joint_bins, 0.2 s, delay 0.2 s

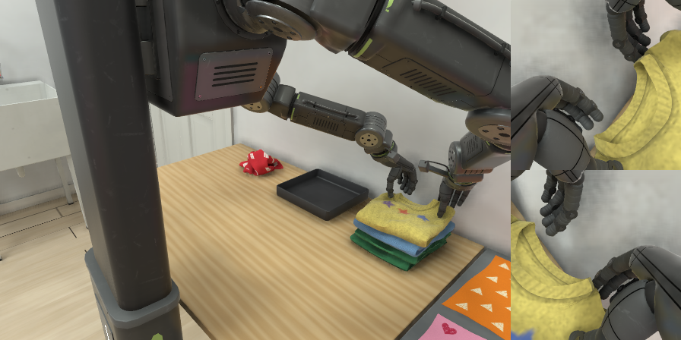R joints 61 37 -100 67 68 -20 20, 587 -186 856, -4 7 -100, 90 43 0, 43, tips 12 12 104, 18 67 105, 4 67 105, -11 67 102, -23 68 92. L joints 46 -1 -71 52 18 -45 51, 577 -78 856, -2 -8 -100, -97 26 0, 43, tips 13 -12 104, 18 -67 105, 3 -67 105, -11 -67 102, -23 -69 92. Torso joints 870. Base. Camera -219 -546 1311, 52 74 -42, 81 -58 -1

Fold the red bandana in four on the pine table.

128 128 129 127 128 129 128 135 128 128 128 128 128 128 128 128 128 128 128 128 128 128 128 128 128 128 127 126 130 130 135 128 128 128 128 128 128 128 128 128 128 128 128 128 128 128 128 128 128 128
